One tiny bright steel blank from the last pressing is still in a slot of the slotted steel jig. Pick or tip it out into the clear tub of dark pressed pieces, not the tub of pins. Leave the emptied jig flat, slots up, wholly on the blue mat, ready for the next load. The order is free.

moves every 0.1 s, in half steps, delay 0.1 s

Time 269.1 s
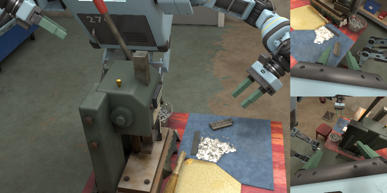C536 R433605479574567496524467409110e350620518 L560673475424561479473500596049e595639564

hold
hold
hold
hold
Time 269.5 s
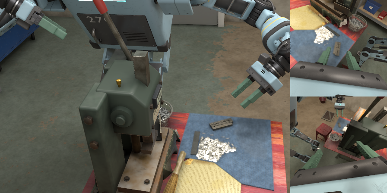C536 R433605479574567496524467409110e350620518 L560673475424561479473500596049e595639564

hold
hold
hold
hold
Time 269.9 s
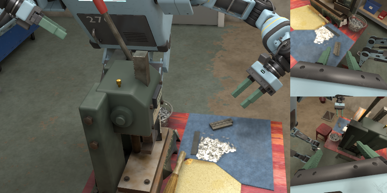C536 R433605479574567496524467409110e350620518 L560673475424561479473500596049e595639564

hold
hold
hold
hold
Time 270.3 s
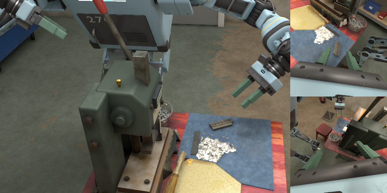C536 R433605479574567496524467409110e350620518 L560673475424561479473500596049e595639564

hold
hold
hold
hold
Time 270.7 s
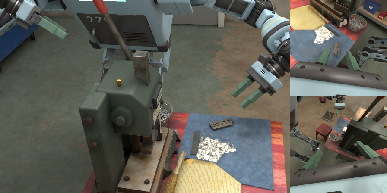C536 R433605479574567496524467409110e350620518 L560673475424561479473500596049e595639564

hold
hold
hold
hold
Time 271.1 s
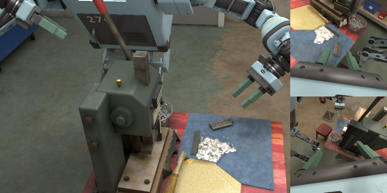C536 R433605479574567496524467409110e350620518 L560673475424561479473500596049e595639564

hold
hold
hold
hold
